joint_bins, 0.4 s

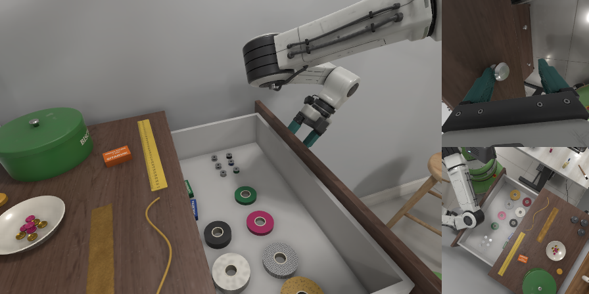R joints -9 71 120 110 -45 -106 113, 636 -148 51, 44 44 -78, -55 -56 -62, 80. Torso joints 437. Camera 495 547 551, 42 -69 -59, -88 -47 -7

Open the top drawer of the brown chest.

152 167 133 144 86 133 83 209 129
